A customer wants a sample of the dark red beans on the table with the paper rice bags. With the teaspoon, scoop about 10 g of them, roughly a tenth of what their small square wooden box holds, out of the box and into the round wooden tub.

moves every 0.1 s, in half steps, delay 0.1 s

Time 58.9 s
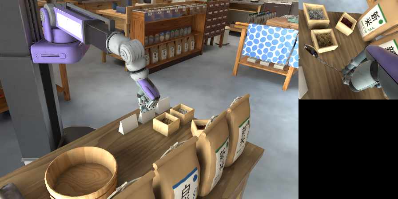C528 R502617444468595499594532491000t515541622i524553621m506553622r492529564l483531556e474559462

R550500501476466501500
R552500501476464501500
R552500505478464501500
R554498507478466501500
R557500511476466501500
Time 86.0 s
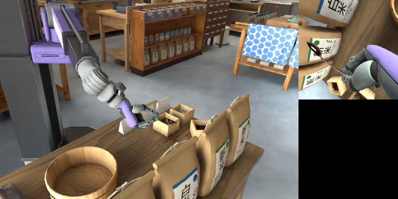C528 R512611421589519541504587451000t515541622i524554621m506552622r492529564l483531556e452575438

R527496525470472508500
R527496525470472508500
R525494523470472506500
R527494523470472506500
R527494525470472506500
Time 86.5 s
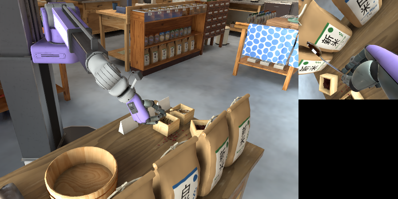C528 R518611426576536554513573433000t515541622i524554621m506552622r492529564l483531556e460572441

R527494525470472508500
R527496525472472508500
R525496523472472506500
R525494523472472506500
R523494521472472506500
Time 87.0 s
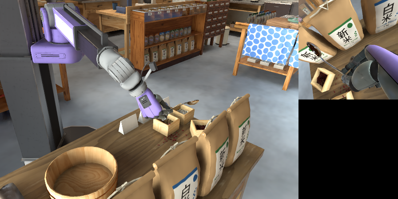C528 R524611432559554559527556422000t515541622i524554621m506552622r492529564l483531556e469568445

R515496515482482505500
R506498508492492500500
hold
hold
R506496508490490503500
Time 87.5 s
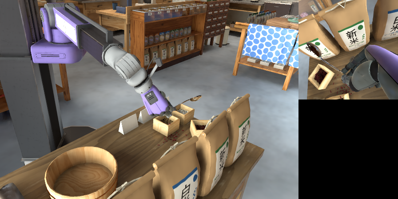C528 R526611434552562559535548420000t515541622i524554621m506552622r492529564l483531556e473566448

R517496513480478505500
R523496519472470508500
R523496519472468508500
R521494519474468507500
R519494517474468505500
